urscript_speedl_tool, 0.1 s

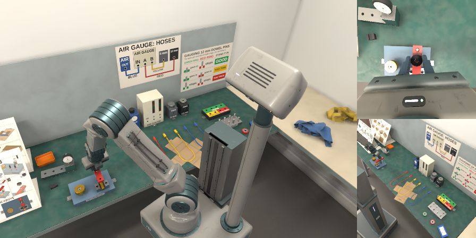R -372 984 826, -23 92 32, 80 -1 59, 31. Base. Camera 1908, 2 63 77, 100 -3 0

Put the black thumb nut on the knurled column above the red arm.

speedl(in_tool([0.000, 0.000, 0.000, 0.00, 0.00, 0.00]), a=5)
rq_move(203)
set_base([0.000, 0.000, 0.00])
